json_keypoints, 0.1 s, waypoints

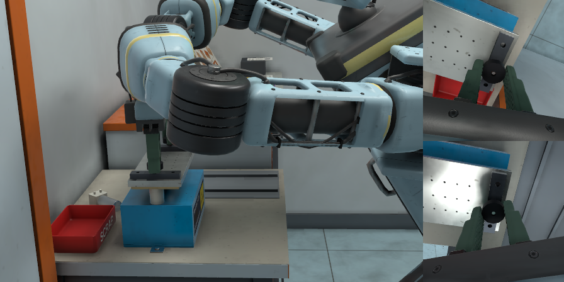R 500 -47 961, 1 -1 -100, 38 -92 1, 28. L 500 121 958, 0 -1 -100, -13 99 -1, 28. Base. Camera 291 1144 1290, 10 -96 -27, -100 -9 -4
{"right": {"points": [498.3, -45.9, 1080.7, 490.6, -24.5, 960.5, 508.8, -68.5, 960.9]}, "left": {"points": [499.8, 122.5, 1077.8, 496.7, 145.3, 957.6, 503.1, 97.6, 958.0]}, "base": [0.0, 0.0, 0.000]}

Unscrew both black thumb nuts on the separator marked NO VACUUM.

{"right": {"points": [498.9, -46.2, 1081.0, 490.7, -41.7, 960.9, 508.6, -50.7, 961.0]}, "left": {"points": [500.3, 122.5, 1078.1, 492.4, 128.1, 958.1, 507.2, 114.7, 958.1]}, "base": [-0.6, 0.2, 0.000]}
